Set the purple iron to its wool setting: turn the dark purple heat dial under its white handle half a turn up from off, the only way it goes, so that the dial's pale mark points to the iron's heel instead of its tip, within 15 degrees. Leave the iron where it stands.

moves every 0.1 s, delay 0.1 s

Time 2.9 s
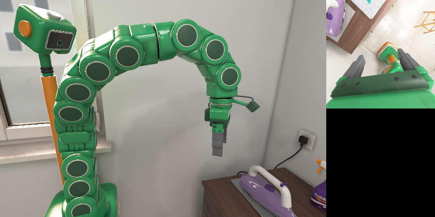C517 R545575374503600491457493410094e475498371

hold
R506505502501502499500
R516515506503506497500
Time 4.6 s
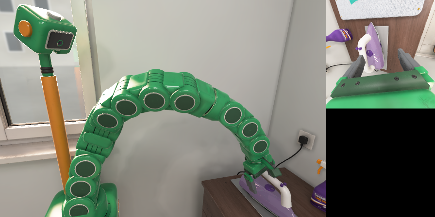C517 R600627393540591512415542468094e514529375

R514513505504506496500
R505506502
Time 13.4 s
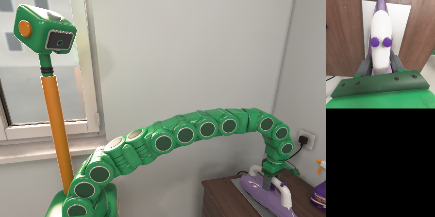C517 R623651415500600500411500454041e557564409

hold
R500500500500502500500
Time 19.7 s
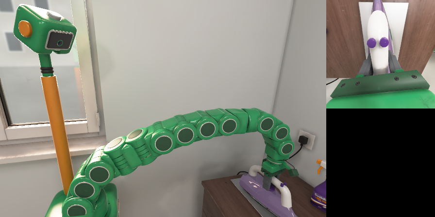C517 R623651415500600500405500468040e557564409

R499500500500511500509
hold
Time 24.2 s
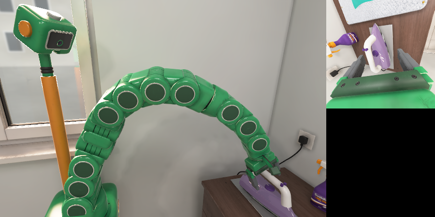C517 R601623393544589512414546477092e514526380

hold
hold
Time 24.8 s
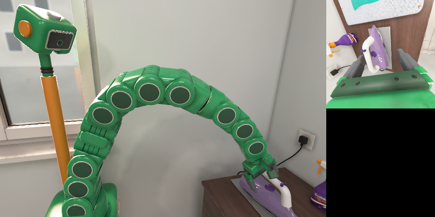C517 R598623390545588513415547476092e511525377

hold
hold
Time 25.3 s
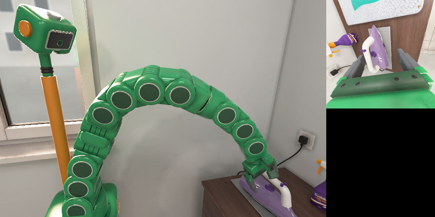C517 R598623390545588513415547476092e511525377

done
